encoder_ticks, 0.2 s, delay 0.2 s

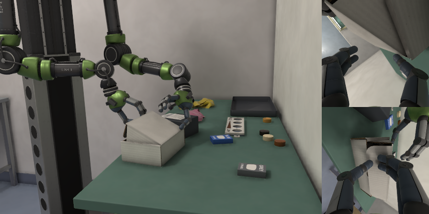R joints -50 -10 98 -6 -75 26, 404 75 107, 73 34 -59, 54 25 81, 10, tips 0 -14 144, 12 13 146, -12 12 145. L joints 12 -3 84 34 -57 -119, 521 129 119, 28 -88 -38, 47 47 -75, 81, tips 0 50 145, 12 -47 147, -12 -48 147. Torso joints 781. Base. Camera 1206 -639 374, -68 70 -20, 72 69 -4
1476,1930,3164,1978,1190,2348,10,0,-14,144,12,13,146,-12,12,145,2182,2018,3002,2434,1397,689,81,0,50,145,12,-47,147,-12,-48,147,781,0,0,2048

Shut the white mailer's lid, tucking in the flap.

1482,1937,3170,1979,1179,2339,13,0,-14,144,12,14,146,-12,21,149,2182,2016,2994,2425,1383,702,93,0,62,144,12,-48,147,-12,-48,147,781,0,0,2048
